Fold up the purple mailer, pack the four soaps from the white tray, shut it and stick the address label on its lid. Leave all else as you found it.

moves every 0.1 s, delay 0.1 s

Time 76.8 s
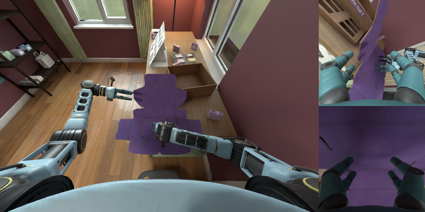C555 R504657320501586551400500502081t519452631i519549631m481548631r481453631e577608270 L454626356594535504530425441081t519549631i519452631m481451631r481548631e416600279 E500554

R507501509476501501500 L498525489520509511500
R506500509477501501500 L500526488521509512500
R506501508477500501500 L501526488521510511500
R505502508478500501500 L501527488521510511500
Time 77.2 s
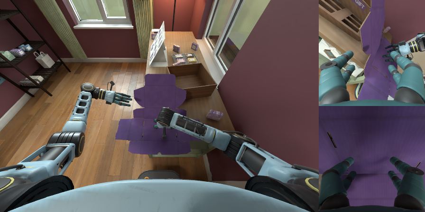C555 R506657323501597524400500503079t518453631i519548631m481548631r481453631e574606274 L451634354589545504532443424081t519549631i519452631m481451631r481548631e415602276 E500554

R505507506482500501500 L501527488521510511500
R504512504488500500500 L501526488521509511500
R502516501493500500500 L501526488521509511500
R502516500 L501526488520509511500
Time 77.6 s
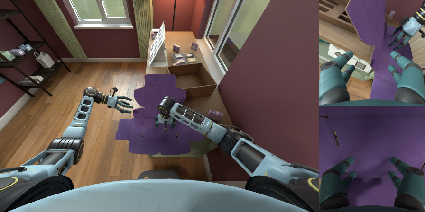C555 R508659325500600503400500503079t518453631i519548631m481548631r481453631e570604278 L451643350584554506528467410081t519549631i519452631m481451631r481548631e414605271 E500554

R501512499 L501525488519509511500
L503524489518509510500
L512519490514507507500
L520513488509504505500
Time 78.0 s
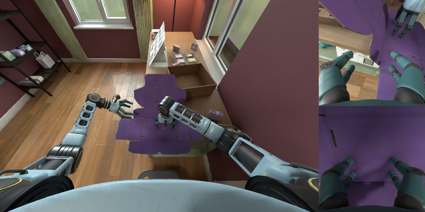C555 R508662326500600500400500503079t518452631i519547631m481547631r481453631e568604279 L451652347578562511521491403081t519549631i519452631m481451631r481548631e413609266 E500554

Ri500500501 L521506479
Rm500501501 L516502467502501501500
Rt501501500 L510500456
L507500450
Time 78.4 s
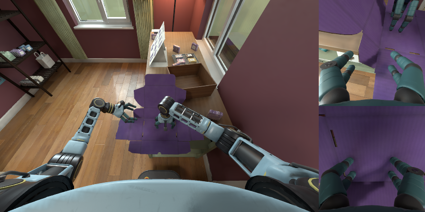C555 R508662326500600500400500503079t518452631i519547631m481547631r481453631e568604279 L456655341575564514518500402081t519549631i519452631m481451631r481548631e414612258 E500554

Rt501502501r500500501 L513500449
L521500452
L533500462
L541499473i500503501
